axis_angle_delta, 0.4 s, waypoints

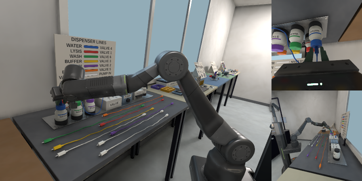R 848 37 124, 60 -38 -70, 53 85 -1, 24. Base. Camera 370 615 410, 19 -94 -28, -97 -22 9

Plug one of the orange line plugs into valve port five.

position: -6.3 3.2 6.3; rotation: -0.17 0.79 0.59 7.9
base: 0.0 0.0 0.0
